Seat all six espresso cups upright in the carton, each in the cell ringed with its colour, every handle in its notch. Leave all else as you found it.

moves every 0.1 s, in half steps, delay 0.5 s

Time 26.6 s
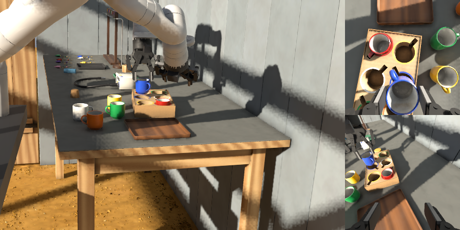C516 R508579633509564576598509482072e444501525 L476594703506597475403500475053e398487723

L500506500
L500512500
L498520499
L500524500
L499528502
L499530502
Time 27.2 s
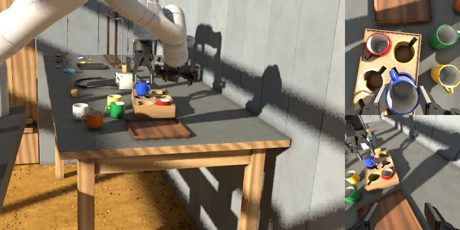C516 R508579633509564576598509482072e444501525 L476596703506597475403500477053e399488723

L500528500
L500524500
L500518500e508504492
L500512500e506504492
L499506497e502502496
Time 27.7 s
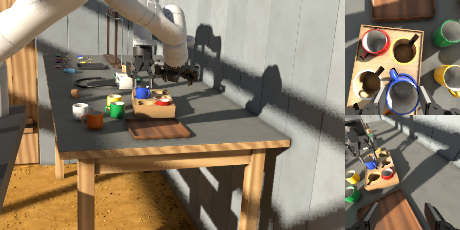C516 R508579633509564576598509482072e444501525 L476601703505597475403499477053e401490724

Le501500498
hold
hold
L500502500500500500529
hold
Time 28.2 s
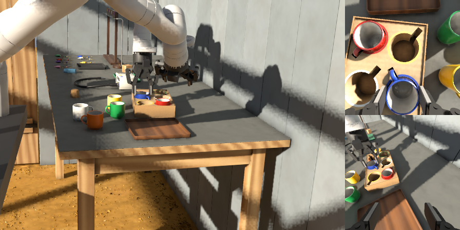C516 R508579633509564576598509482072e444501525 L476607703505597475403500477053e403491723

hold
hold
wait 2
L500492500
L501472498500496500500
L496450490500490500500
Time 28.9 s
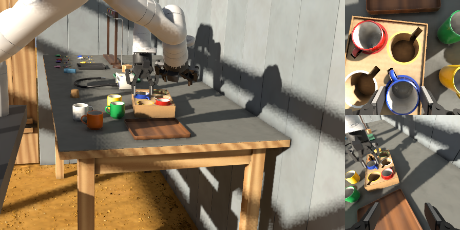C516 R508579633509564576598509482072e444501525 L476608703505597475403500477064e403492723

L482440464500478500500
L470448438500468500500
L461470421502466501500
L458488420502466501500e452462433
L458498420500466500500e454468433
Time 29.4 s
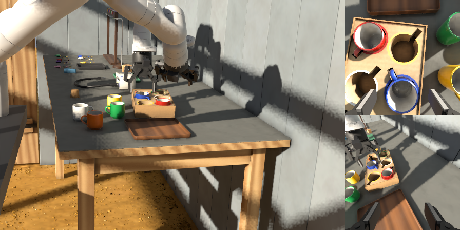C516 R508579633509564576598509482072e444501525 L476607703506597475403500477082e402490723

L460496418501466498500e454472429
L460500419500468500500e454478418
L460500418500468500500e453484411
L461500423501468498500e450488412
L459498420501470498500e447494413
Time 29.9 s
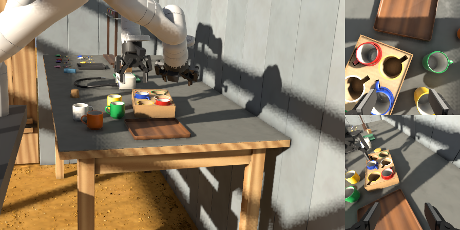C516 R508579633509564576598509482072e444501525 L467595686512597478413499450082e389479710

L461500423502470501500e447500413
L461502423502470501500e447506413
L461504421503470499500e444512412
L462506424501470498500e444518410
L463512428500470500500e447524413
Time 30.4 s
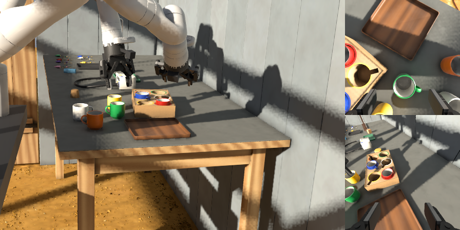C516 R508579633508564576598509482072e444501525 L456594664519597482434499425082e376474688

L470512438502476501500e457524430
L475516451502482501500
L484514472500488500500
hold
L501500498
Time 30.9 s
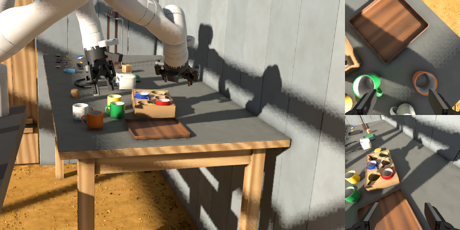C516 R508579633508564577598509482072e444501525 L445595643524597489459499409082e361476664

hold
hold
L504516500
L508532497502500501500
L507542499
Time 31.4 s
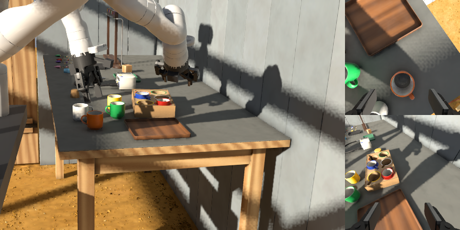C516 R508579633509564576598509482072e444501525 L439598632525597493474500403082e354480653

L508538497
L504530502
L500520500
L502508501
hold
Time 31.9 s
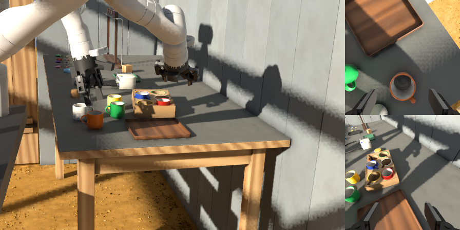C516 R508579633509564576598509482072e444501525 L440601632524597494474500404082e356482651

hold
hold
L500500500500500500460
L500500500500500500460
L500500500500500500460
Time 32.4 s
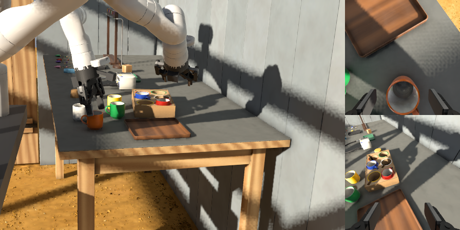C516 R508579633509564576598509482072e444501525 L442608632524597494474500404082e360484649

hold
L500500500500500500465
hold
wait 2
L500488500
L500468500
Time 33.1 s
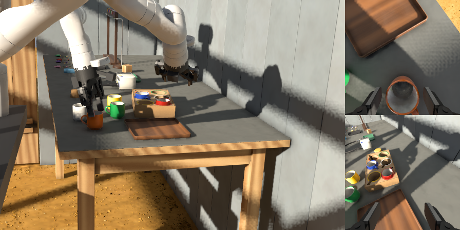C516 R508579633509564576598509482072e444501525 L442608632525597494474500404062e360484649

L502440501499506497500
L503420508500514500500e478470536
L511422526500522500500
L520442552500528500500
L527468576501528503500
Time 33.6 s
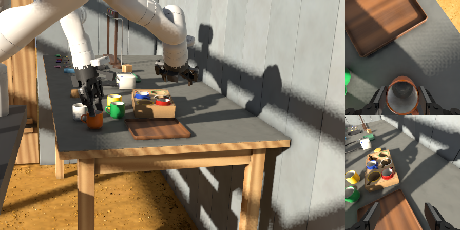C516 R508579633509564576598509482072e444501525 L441607632524597494474500404054e359484649

L531484582499528502500e544478581
L531496582499528502500e549480590
L532498585498528499500e547486591
L530498584498528499500e544490587
L530498584500526500500e542496582
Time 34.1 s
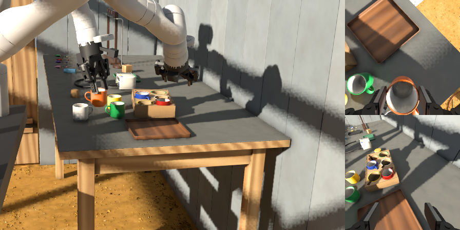C516 R508579633509564576598509482072e444501525 L445589640524597489456501410054e356476661

L531498582500526500500e542502582
L529500586499528502500e542506582
L532502589499528502500e543512585
L534500590499530502500e540516590
L533500592499530502500e540520581
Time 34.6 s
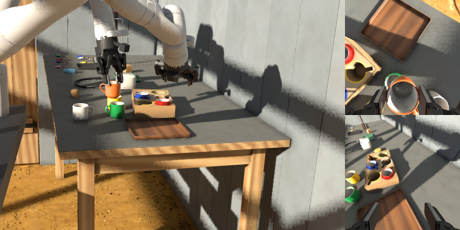C516 R508579633509564576598508482072e444501525 L453588663520597483433501425054e369472684

L533500594498528499500
L533500594498530499500
L533502594499530502500
L533502592499530502500
L530512584500528500500
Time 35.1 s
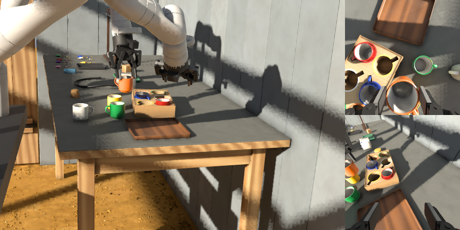C516 R508579633509564576598508482072e444501525 L462588687514597479415501447054e380474707

L527522572500526500500
L518532546502520501500
L510536524502512501500
L504526506
hold
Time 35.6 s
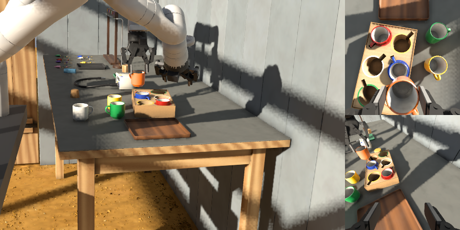C516 R508579633509564576598509482072e444501525 L472588712507597475404500474054e392482724

L500498500501500498500
hold
hold
L498504499
L499510497
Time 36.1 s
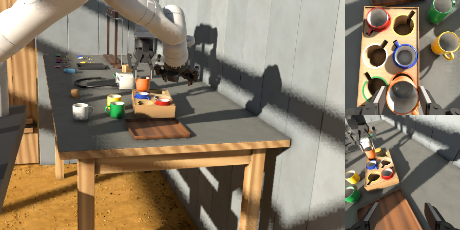C516 R508579633509564576598509482072e444501525 L475596721503597475401500487054e400491731

L501516498
L500520500
L498526499
L500530500
L502530501
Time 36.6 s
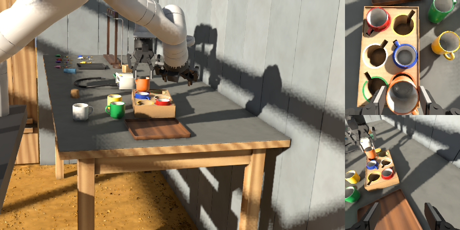C516 R508579633509564576598509482072e444501525 L475596721504597475401500487054e399490731

L500528500
L500522500
L498516499
L500508500
hold
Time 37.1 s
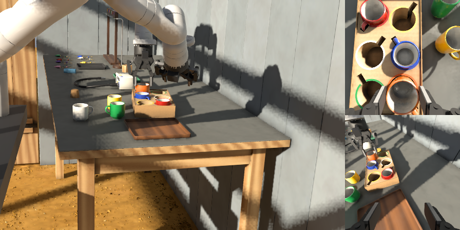C516 R508579633509564576598509482072e444501525 L475603721504597475401500487054e401492732

hold
L500504500500500500528
hold
hold
hold
hold
